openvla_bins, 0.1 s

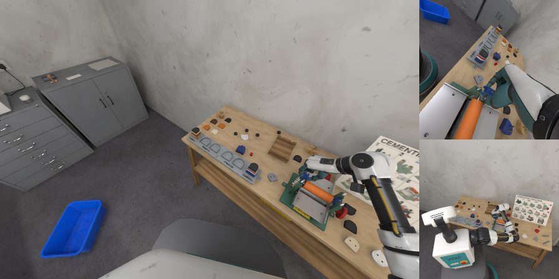R 422 162 613, 1 66 75, -76 -48 43, 8, tips 15 31 124, 15 63 125, 7 45 62, -10 42 56, -22 41 51. Base. Camera 727, 0 -66 -75

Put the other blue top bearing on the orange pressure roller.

128 129 129 128 131 128 0 128 128 128 128 128 128 128 128 128 128 128 128 128 128 128 128 128 128
